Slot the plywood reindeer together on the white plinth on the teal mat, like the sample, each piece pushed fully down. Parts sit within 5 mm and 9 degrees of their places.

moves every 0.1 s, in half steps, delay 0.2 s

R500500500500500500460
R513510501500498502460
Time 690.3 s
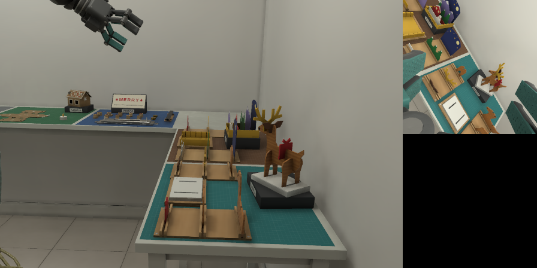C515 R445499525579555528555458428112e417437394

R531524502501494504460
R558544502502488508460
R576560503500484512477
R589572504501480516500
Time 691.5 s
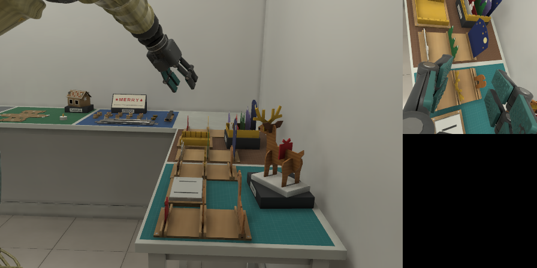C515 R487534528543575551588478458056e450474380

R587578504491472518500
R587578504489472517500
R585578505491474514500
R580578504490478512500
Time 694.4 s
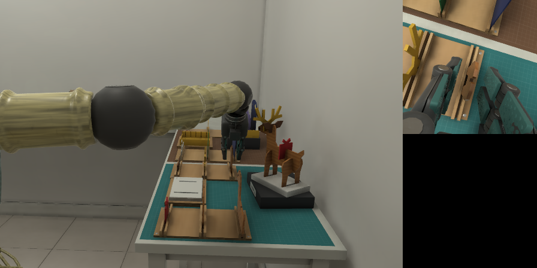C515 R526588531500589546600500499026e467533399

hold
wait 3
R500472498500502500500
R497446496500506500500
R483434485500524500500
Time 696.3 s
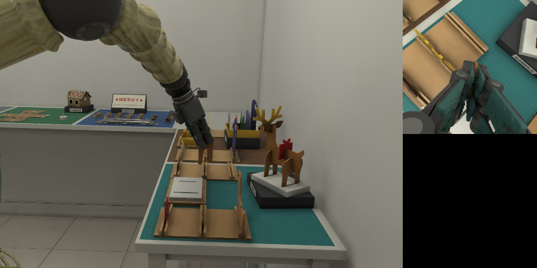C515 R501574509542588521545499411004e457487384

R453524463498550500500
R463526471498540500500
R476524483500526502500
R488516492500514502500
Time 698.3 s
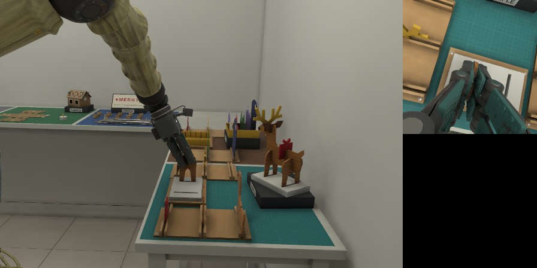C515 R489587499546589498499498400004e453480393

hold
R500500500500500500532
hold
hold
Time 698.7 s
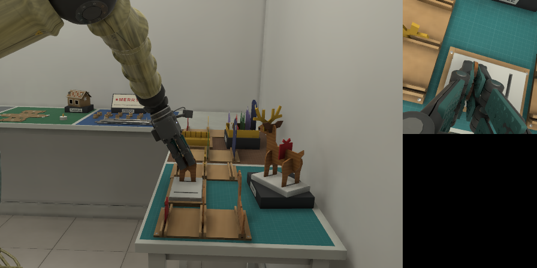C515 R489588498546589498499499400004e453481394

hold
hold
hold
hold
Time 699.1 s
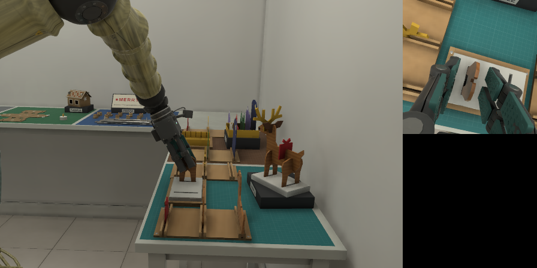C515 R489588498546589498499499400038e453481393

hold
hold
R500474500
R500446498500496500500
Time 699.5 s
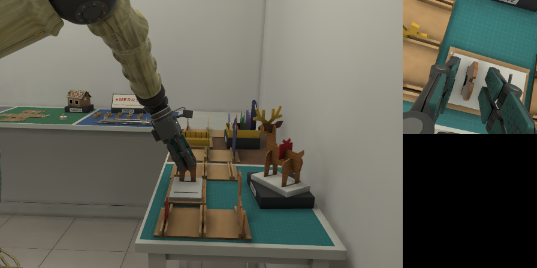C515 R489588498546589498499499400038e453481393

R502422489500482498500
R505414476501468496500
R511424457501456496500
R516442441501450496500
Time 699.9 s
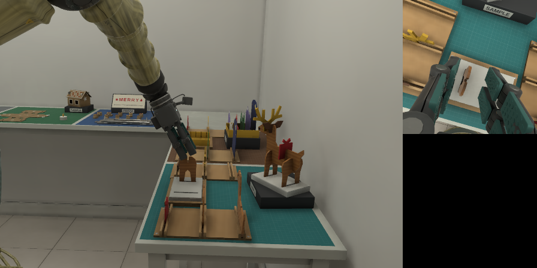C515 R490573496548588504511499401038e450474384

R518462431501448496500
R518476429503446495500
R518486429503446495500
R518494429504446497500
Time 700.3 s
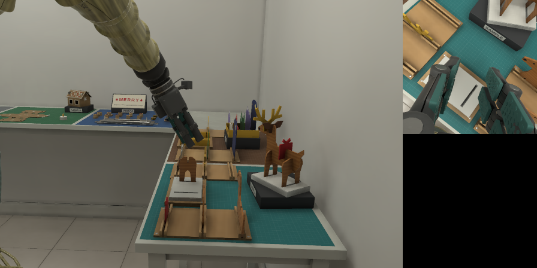C515 R493564485546586520543498410038e448473365

R518502429504446497500
R518506429505446497500
R518512429505446497500
R518516429504446497500
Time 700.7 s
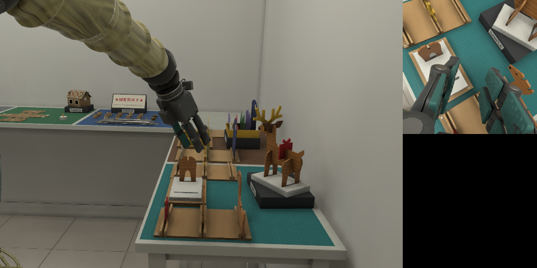C515 R497563469536584540575499434038e446482337

R518524429504446497500
R518530427506446499500
R516538431506450499500
R514546440504456499500
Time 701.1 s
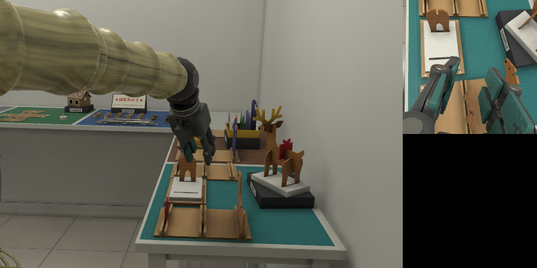C515 R500567454519582554595500468038e443501316

R508546462502466500500
R504540481502478500500
R502522491500490500500
R500508498500496500500
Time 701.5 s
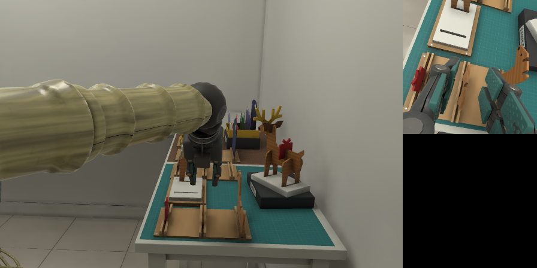C515 R503576443502580560600500497038e441520305

hold
hold
hold
hold
R498514500
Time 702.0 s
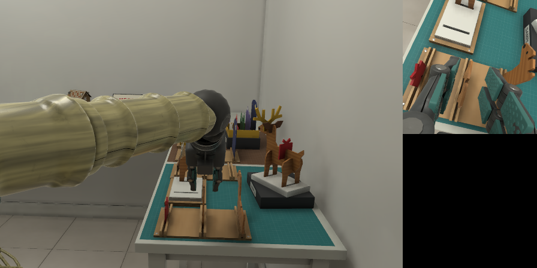C515 R503578442500580560600500500038e441524305

R498530500
R498542502
R498540502
R498532500
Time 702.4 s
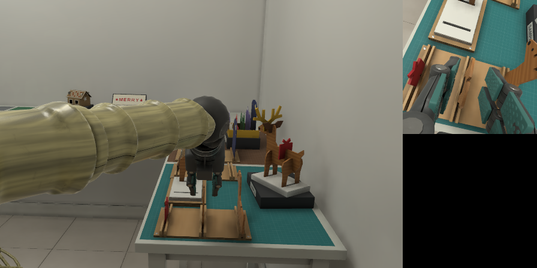C515 R503582442500580560600500500038e441525305

R500520500
R500510500
hold
hold
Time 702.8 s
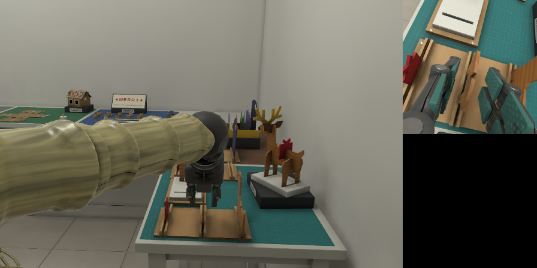C515 R503589442500580560600500500038e442528305

R500500500500500500462
hold
hold
hold
hold
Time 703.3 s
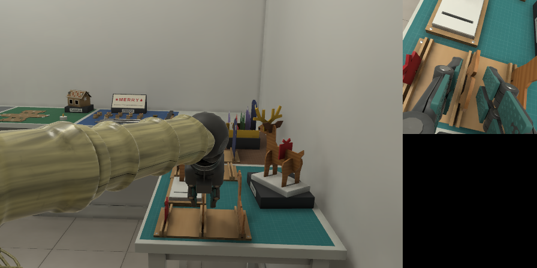C515 R503589442500580560600500500010e442529305

hold
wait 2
R500474502500502500500
R499450504500506500500
R493438516500524500500e491448498
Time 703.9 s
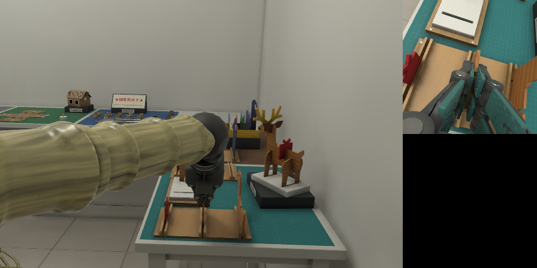C515 R503588442500580560600500500004e442529305

R488442529500542500500e491424506
R486458540500550498500e496410521
R485474544500550498500
R484488542500548500500
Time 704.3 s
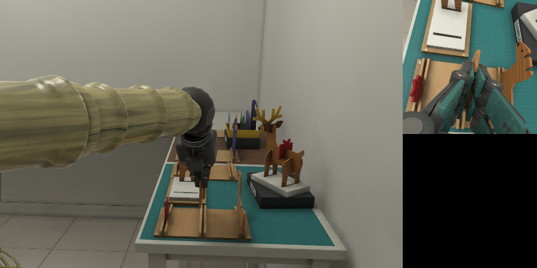C515 R501576447513580558598500478004e440518306

R484492540500550502500e509424551
R484494540500550502500e520458555
R484498540500552500500e524470558
R484500542500554500500e531476569
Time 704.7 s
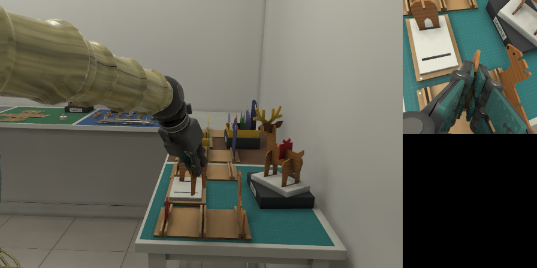C515 R498574455533580550583500445004e441500314

R481502545500556500500
R479506547500560500500
R479512547498560500500
R480514549498558500500
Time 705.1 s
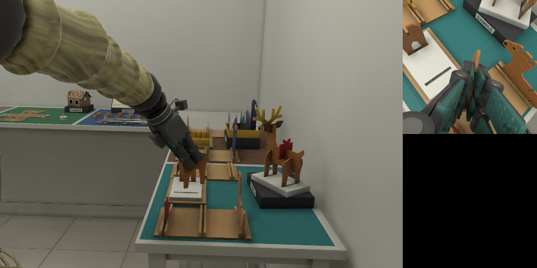C515 R494574465552580530550500414004e449493334

R479518547500556500500
R481522545500552500500
R485526534500540500500
R490526520500528500500
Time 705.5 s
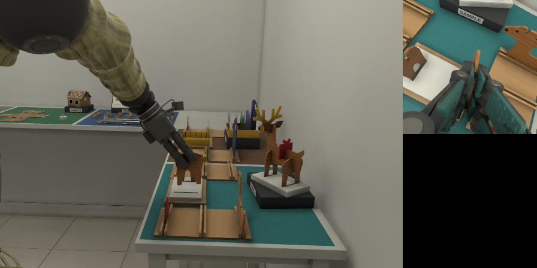C515 R490577474559580509516499401004e455491353

R493516507
hold
R500500500
hold
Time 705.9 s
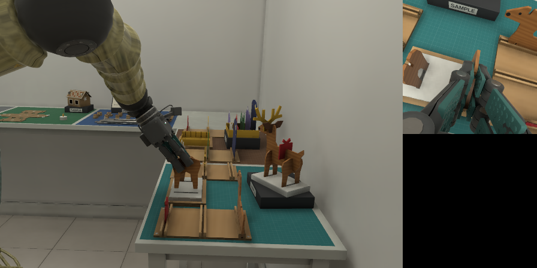C515 R488582478560580499499499400004e458492366

hold
hold
R500502500
R500506500498502500500
R500510500
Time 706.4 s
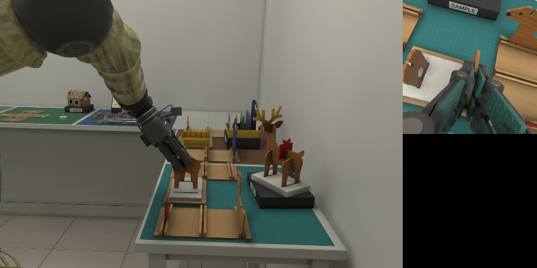C515 R488582478560580499500499400004e458492366

R500512500
R500512500
R500512500
R500512500
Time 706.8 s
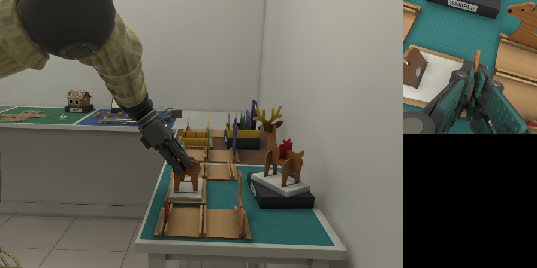C515 R488584478560580498499499400004e458493367

R498510500
R498510500
R500512500
R500512502
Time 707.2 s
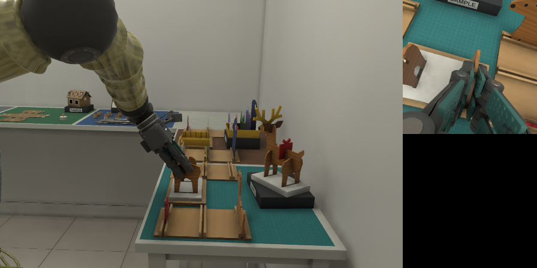C515 R488586478560580498499499400004e459494368

R500508500
R500504500
hold
R500504500
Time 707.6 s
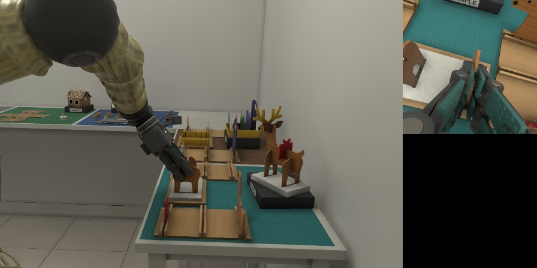C515 R488588478560580498499499400004e459495368

hold
R500504500500500502532
hold
R500502500
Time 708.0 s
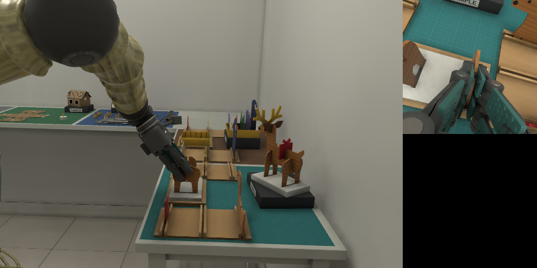C515 R488588478560580498499499400004e459495368

R500496500
hold
hold
hold
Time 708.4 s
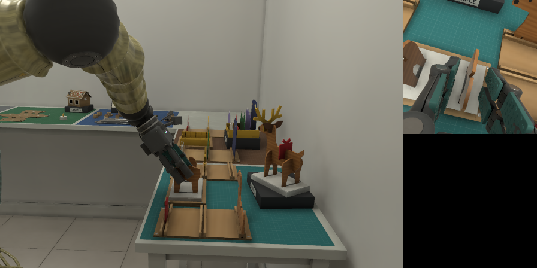C515 R488588478560580498499499400038e459495368

hold
hold
hold
hold
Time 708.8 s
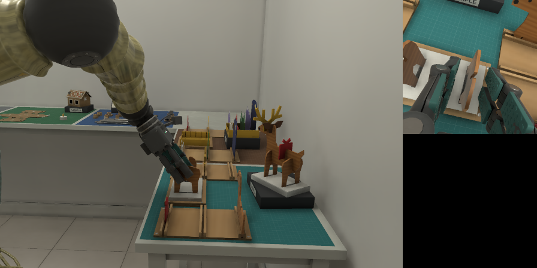C515 R488588478560580498499499400038e459495368

R500474500
R502446500500498498500
R507420493500484498500
R515412485500468500500
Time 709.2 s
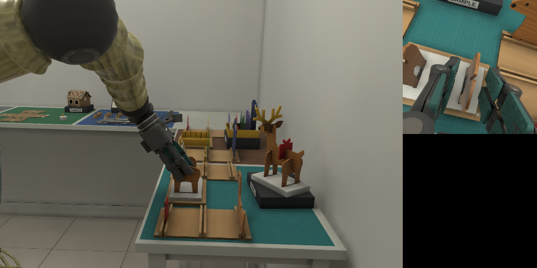C515 R488584478560580498499499400038e459494368

R532420467500456500500e468480396
R544436456500450500500e469502380
R551456449502446500500
R552472446502446500500
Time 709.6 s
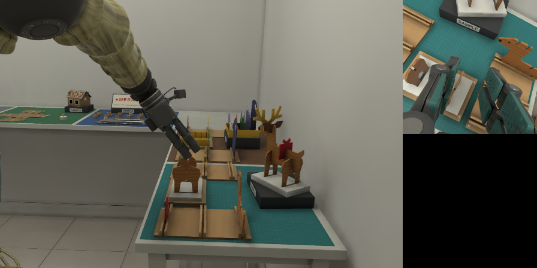C515 R493568473559580513524498403038e453487354

R554486446502446500500
R554496446500446500500
R552506446500446500500
R549510449502448500500
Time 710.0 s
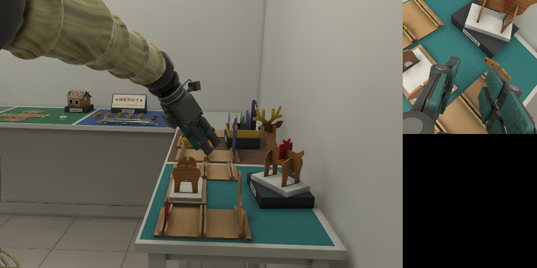C515 R504562462549580535560499420038e447492330

R547518451502450500500e493576444
R547524451502450498500e499588455
R546536454502450498500e503594467
R544546454502448500500e508600478
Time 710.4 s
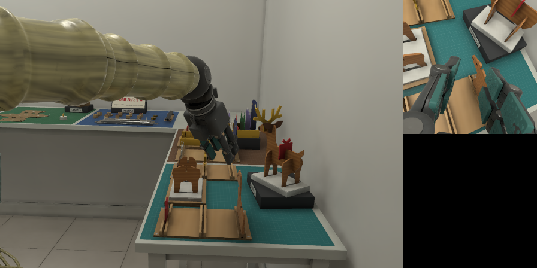C515 R515565452532580552585500448038e444505316

R538558457500450500500e513598493
R532568467500454500500
R521566481500462498500
R511556492500474498500
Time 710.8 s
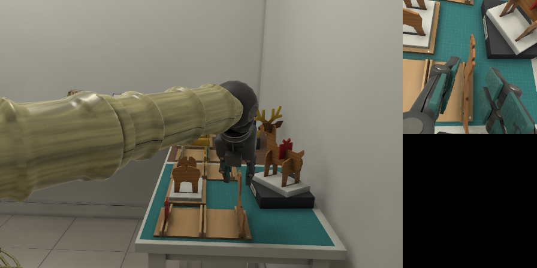C515 R524577441508579561599501486038e446530311

R502534498500486498500
hold
R498500500
R500498500500500500500
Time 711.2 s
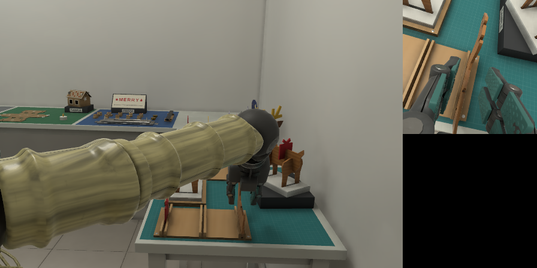C515 R526585440501579561600500499038e448537313

R500500500
hold
hold
hold
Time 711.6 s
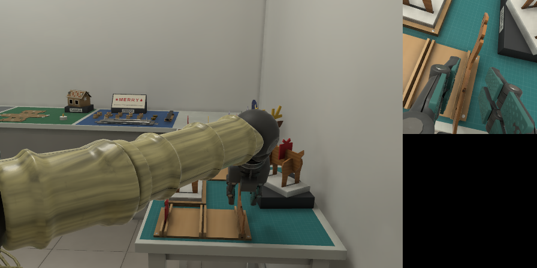C515 R526585440500579562600500499038e447537313

hold
hold
hold
hold
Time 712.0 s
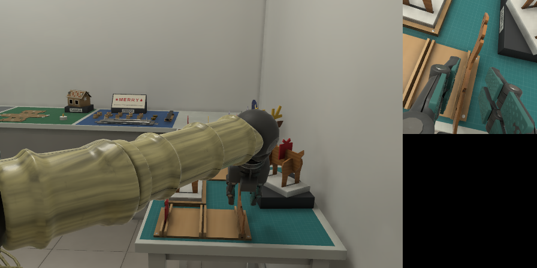C515 R525585440501579562600500499038e448537313

hold
hold
hold
R500514502
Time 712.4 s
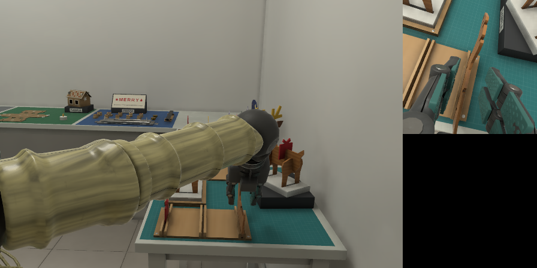C515 R525585440501579562600500499038e448537313

R498530502
R498540502
R498540500
R498532500
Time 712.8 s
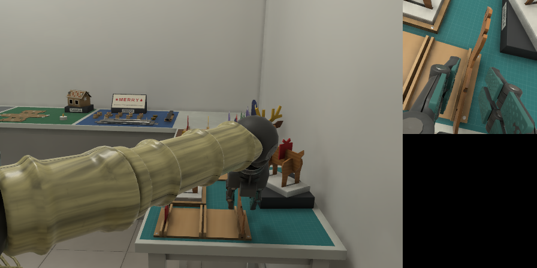C515 R525589440501579562600500499038e448539313

R500522500
hold
hold
hold
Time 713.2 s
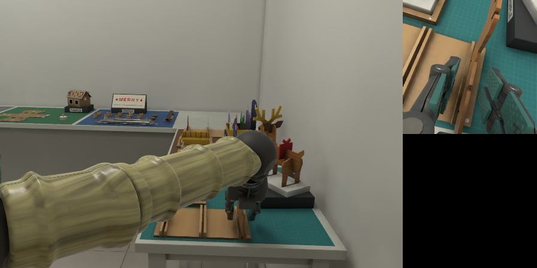C515 R525595440500579562600500499038e448542313

hold
hold
hold
hold
